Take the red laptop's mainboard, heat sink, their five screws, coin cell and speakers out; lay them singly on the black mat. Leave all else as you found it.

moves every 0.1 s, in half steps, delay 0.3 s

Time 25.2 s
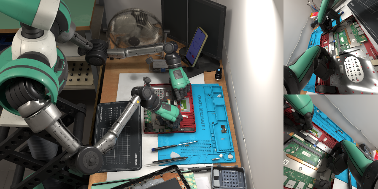C543 R510809531500600500600500497001t518535607i518559608m506543574r490541566l479539560e435772463 L518810572500600499472501596001t518465606i518441608m506457574r490460566l479461560e434774613

R500504500
R500506500i500500499 Li499496502
R502500500i500499499
hold
hold
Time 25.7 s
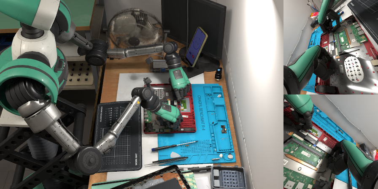C543 R510809531500600500600500497001t518535606i518559609m506543574r490541566l479539560e435772463 L518810572500600499472501596001t518465606i518441608m506457574r490460566l479461560e434774613

R500500500 Li499497503
hold
hold
R500500498
hold
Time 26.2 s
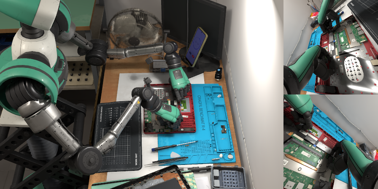C543 R510809531500600500600500497001t518535606i518559608m506543574r490541566l479539560e435772463 L518810572500600499472501596001t518465606i518441608m506457574r490460566l479461560e434774613

Li499497502
R500500500
hold
hold
hold
hold
